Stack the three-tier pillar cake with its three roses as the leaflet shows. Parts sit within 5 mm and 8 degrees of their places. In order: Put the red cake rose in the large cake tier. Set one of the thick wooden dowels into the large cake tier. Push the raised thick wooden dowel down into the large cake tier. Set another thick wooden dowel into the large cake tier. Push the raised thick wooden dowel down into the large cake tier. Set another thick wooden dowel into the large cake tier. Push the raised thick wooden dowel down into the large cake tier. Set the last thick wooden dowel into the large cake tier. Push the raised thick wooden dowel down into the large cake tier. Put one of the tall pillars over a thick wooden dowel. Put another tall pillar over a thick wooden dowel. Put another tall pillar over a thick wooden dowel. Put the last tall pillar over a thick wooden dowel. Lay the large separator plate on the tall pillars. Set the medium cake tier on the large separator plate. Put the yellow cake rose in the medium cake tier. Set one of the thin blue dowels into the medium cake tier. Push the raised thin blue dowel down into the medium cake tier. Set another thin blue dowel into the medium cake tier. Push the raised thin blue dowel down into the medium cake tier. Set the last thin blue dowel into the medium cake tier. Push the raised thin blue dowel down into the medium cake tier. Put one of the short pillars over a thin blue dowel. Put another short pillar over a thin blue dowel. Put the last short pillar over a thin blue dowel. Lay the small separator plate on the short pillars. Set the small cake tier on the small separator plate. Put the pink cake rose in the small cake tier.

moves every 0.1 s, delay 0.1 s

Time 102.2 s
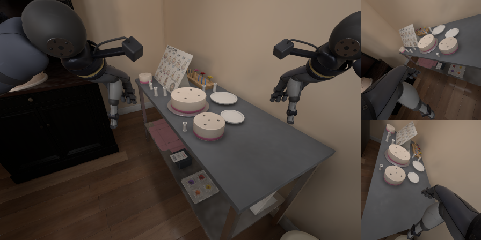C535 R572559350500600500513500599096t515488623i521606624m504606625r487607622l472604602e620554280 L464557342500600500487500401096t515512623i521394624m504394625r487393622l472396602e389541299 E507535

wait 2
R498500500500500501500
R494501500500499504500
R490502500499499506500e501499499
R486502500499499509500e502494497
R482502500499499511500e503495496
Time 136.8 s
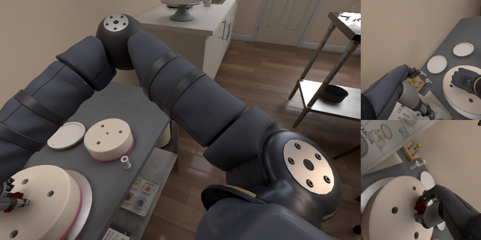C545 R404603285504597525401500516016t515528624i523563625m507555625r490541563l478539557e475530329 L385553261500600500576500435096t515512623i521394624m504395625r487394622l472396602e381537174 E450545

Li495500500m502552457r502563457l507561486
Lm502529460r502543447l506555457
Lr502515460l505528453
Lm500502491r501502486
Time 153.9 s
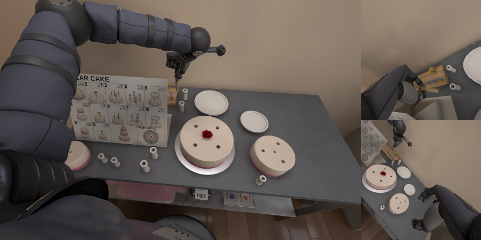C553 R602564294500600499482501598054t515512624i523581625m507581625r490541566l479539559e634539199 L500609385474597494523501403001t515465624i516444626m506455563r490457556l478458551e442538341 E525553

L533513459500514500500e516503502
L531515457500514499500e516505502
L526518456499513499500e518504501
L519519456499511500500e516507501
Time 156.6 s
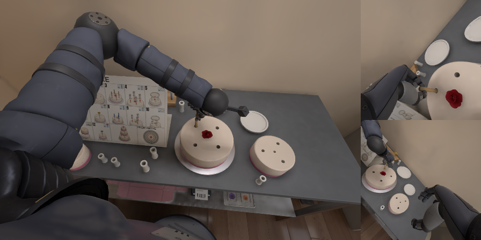C553 R602564294500600499482501598054t518513625i524583625m507582625r490541566l479539559e634539199 L518628351476597503490501401001t515465624i516444626m506455563r490457556l478458551e455547343 E525553

Rt538567461i502548475m498560481r491575549l488541544
Rt498569454i501529482m498550476r492605514l479578524
Rt485546468i500512490r496583486l482572502
Rt490521483i500507493m499511490l492544484
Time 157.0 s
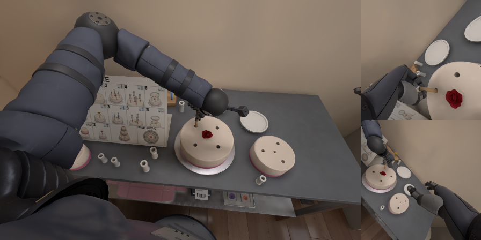C553 R602564294500600499482501598044t572581591i526636604m505643612r482605621l465574605e634539199 L518628351476597503490501401001t515465624i516444626m506455563r490457556l478458551e455547343 E525553

Rt495506495r501510491l500515488
Rt497502499r500503497l501507493 Lt502489496i502510496
L500501499t501496499i501504499
R499501501 L500500500t500501500i500499500
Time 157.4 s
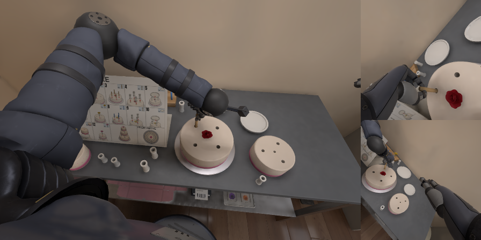C553 R602564294500600499482501598030t557603574i527643597m504654602r483645598l460620587e634539199 L518628351476597503490501401001t515465624i516444626m506455563r490457556l478458551e455547343 E525553

R491507507501500501500l500501499 Lt500502500i499498500
R482514513502500501500 L500499500t500504500i499497500
R472520520503500501500 Lt500504500i499496500
R466524524504501500500 L500497500t500512500i499487499m500502504r500502504l501502502
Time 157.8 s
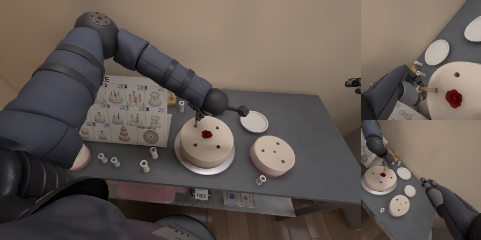C553 R598567297500600501482499598030t556604574i527643597m504654602r482645598l460623585e634539202 L518628351476597503490501401005t515468624i516441626m506455563r490457556l478458551e455547343 E525553

R463527525505500500500e500494530 L500490500t500509500m500501504r500501504l500501503
R463527525506500501500e499495532 L500482501t500506500i500491500m500500506r500502507l501502506e497487499
R464527525506500502500e498498535 L501473508500498500500m500500503l500501503e497482498
R464528525506500502500 L502467517500495500500m500500506r500500504l501502503
